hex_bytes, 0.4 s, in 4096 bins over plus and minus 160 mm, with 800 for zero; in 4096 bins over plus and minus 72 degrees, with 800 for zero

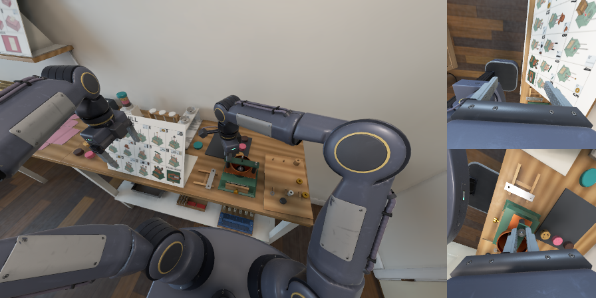R 18 485 374, 1 100 0, -27 1 96, 17. L -321 377 312, 0 100 -1, 25 1 97, 100. Base. Camera 658, 0 76 65, 100 0 0

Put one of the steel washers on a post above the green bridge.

7FE8038517FB7FD800DD0800800800800800800169800800800
